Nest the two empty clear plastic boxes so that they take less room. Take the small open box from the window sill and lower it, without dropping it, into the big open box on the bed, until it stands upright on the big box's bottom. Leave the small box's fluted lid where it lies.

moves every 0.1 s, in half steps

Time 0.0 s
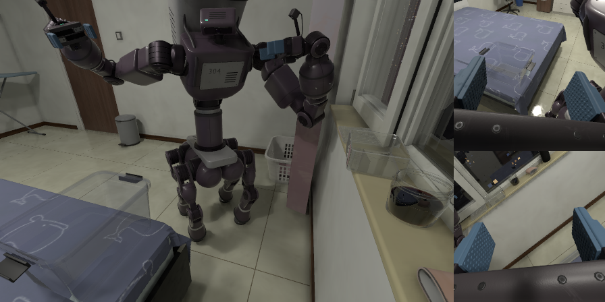C526 R383489435573512433432527432094e351527543 L529503451401510490492518598094e595572495

hold
R513512494498496501500
R531528486494490502500
R551548477492482502500
R568562470488476502500
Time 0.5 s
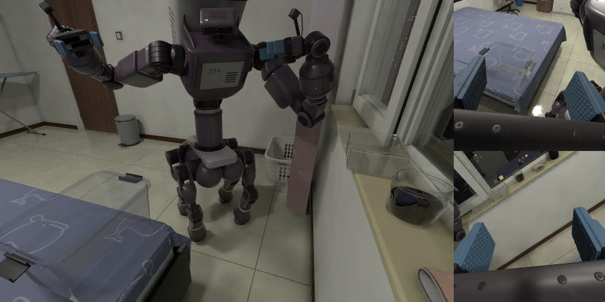C526 R390496432579511439438523425094e350531539 L529503451401510490492518598094e595572495

R577570465486472502500
R583572463487472504500
R583570463489472506500
R585568464487472506500
R586566461487472504500
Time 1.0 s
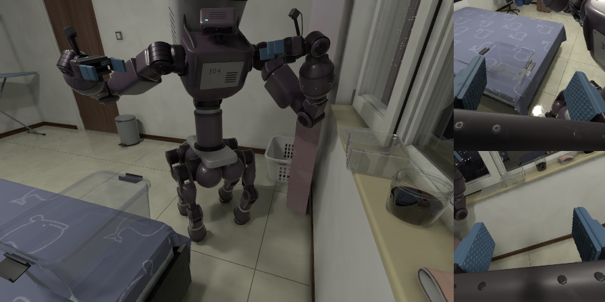C526 R410512424590507457457512411094e348546520 L529503451401510490492518598094e595572495

R588564461489472506500e492530410
R588562461489474506500e494524410
R588560461490474508500e498522402
R590556460490476508500e503518394
R594554459490476508500e504510389
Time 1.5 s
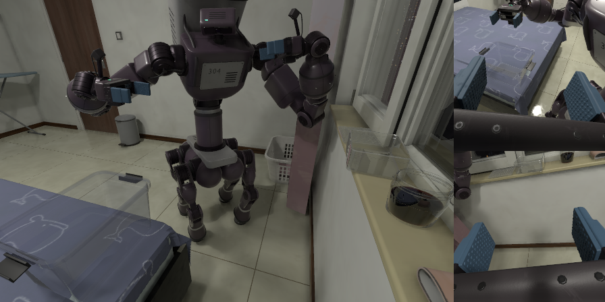C526 R436529413598509481481500402094e347554495 L529503451401510490492518598094e595572495

R594550459490476508500e511506385
R596546458490478509500
R597542456491480511500
R600540457493482511500
R601534455495482510500
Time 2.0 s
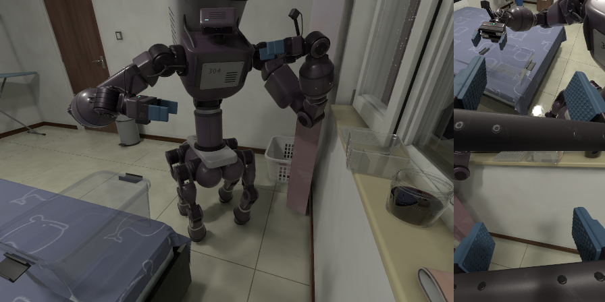C526 R458540403599516498499491400094e353555464 L529503451401510490492518598094e595572495

R602528457495484512500
R603524456495488512500
R604520458496490514500
R606516457496492514500
R607510459499496515500
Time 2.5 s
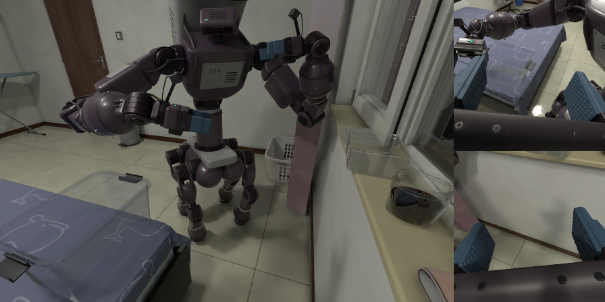C526 R488546391596528509513487402094e368551433 L529503451401510490492518598094e595572495

R608506459501498515500
R608502459501502516500
R609498460501504516500
R610494462502508518500e603484429
R610492464504510518500e607484436
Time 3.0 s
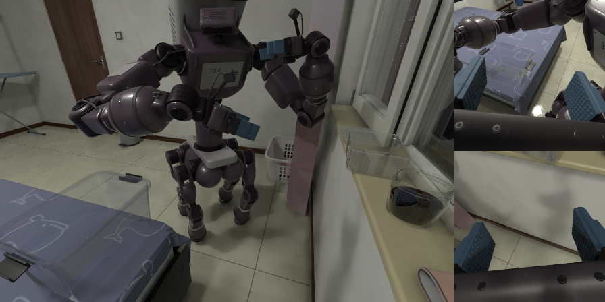C526 R516546381591541507512490401094e393546411 L529503451401510490492518598094e595572495

R610492464504514518500e610480443
R610490464506516519500
R612488468506520519500
R612488470507522521500
R610490471507524521500
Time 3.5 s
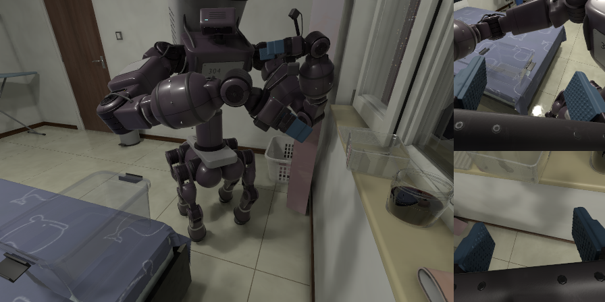C526 R544544372583556496498496400094e422540399 L529503451401510490492518598094e595572495

R610488471507526521500
R612488474509530522500
R612490476509532522500
R610492477507532523500
R603496479507532523500
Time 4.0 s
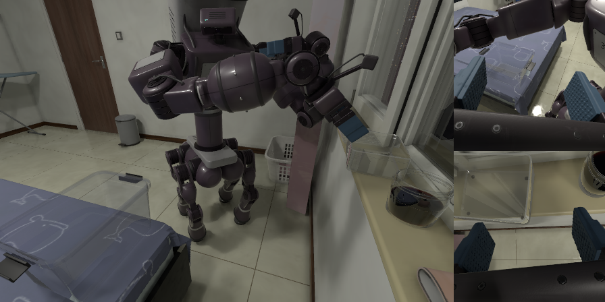C526 R569542366570570483476500403094e456529397 L529503451401510490492518598094e595572495

R598496483509532522500
R582498488508528518500
R565498492506522513500
R536502495502514508500
R516502497501508504500
